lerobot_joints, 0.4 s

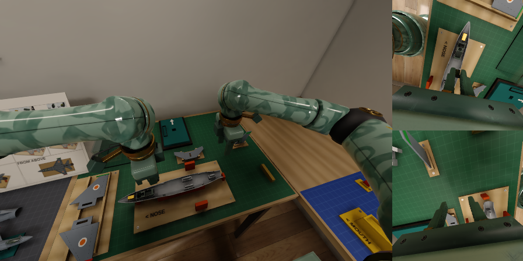R joints 85 48 -74 111 122 -120 13, 481 -216 893, 0 0 -100, -100 1 0, 49. L joints 104 22 -91 115 127 -109 43, 406 42 926, 0 1 -100, 100 9 0, 12. Torso joints 248. Base. Camera 185 -23 1288, 70 -20 -68, -28 -96 0
{"right_j1.pos": 85.4, "right_j2.pos": 47.7, "right_j3.pos": -74.1, "right_j4.pos": 110.8, "right_j5.pos": 121.9, "right_j6.pos": -119.9, "right_j7.pos": 12.6, "right_grip.pos": 45, "left_j1.pos": 104.1, "left_j2.pos": 21.6, "left_j3.pos": -90.9, "left_j4.pos": 114.8, "left_j5.pos": 127.2, "left_j6.pos": -108.9, "left_j7.pos": 43.1, "left_grip.pos": 11, "t1.pos": 248.3, "forward.pos": 0.0, "left.pos": 0.0, "turn_left.pos": 0.0}

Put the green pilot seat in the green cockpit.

{"right_j1.pos": 85.4, "right_j2.pos": 47.7, "right_j3.pos": -74.0, "right_j4.pos": 110.8, "right_j5.pos": 121.9, "right_j6.pos": -119.9, "right_j7.pos": 12.6, "right_grip.pos": 45, "left_j1.pos": 109.9, "left_j2.pos": 13.0, "left_j3.pos": -101.5, "left_j4.pos": 109.8, "left_j5.pos": 135.7, "left_j6.pos": -116.8, "left_j7.pos": 46.2, "left_grip.pos": 9, "t1.pos": 248.3, "forward.pos": 0.0, "left.pos": -0.1, "turn_left.pos": 0.0}
